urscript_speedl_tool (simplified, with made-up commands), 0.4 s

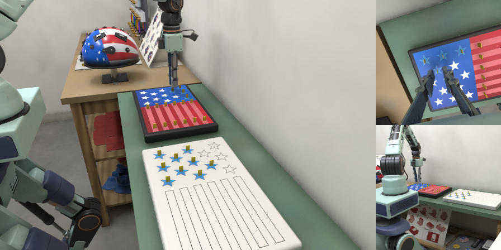R -61 362 977, -1 100 0, 28 0 -96, 24. Base. Camera 442, -1 50 87, 100 1 0

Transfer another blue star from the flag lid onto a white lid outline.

speedl(in_tool([-0.001, -0.006, 0.005, 0.00, 0.00, 0.00]), a=5)
rq_move(211)
set_base([0.000, 0.000, 0.000])
